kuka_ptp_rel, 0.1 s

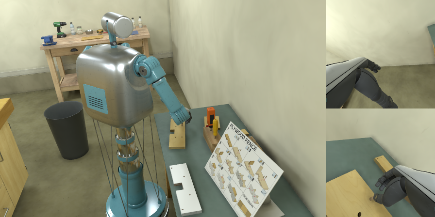R joints 5 35 -50 115 -12 -93 98, 326 -240 50, 1 1 -100, 71 -70 0, 17, tips 13 32 123, 24 64 125, 6 63 125. L joints 39 43 -35 128 34 -97 50, 442 219 294, 0 0 -100, -100 0 0, 96, tips 15 12 123, 21 -106 124, 4 -106 125. Torso joints 435. Base. Camera -1029 -1204 1055, 67 57 -47, 61 -79 -8

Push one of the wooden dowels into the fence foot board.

R: PTP_REL {A1 0.07, A2 -0.28, A3 -0.07, A4 -0.50, A5 -0.10, A6 0.25, A7 0.04}
R: GRIP(18.8)
R: SET_thumb({thumb_x 1.8, thumb_y -0.6, thumb_z 1.0})
L: PTP_REL {A1 0.10, A2 -0.11, A3 -0.07, A4 -0.14, A5 -0.02, A6 -0.03, A7 -0.04}
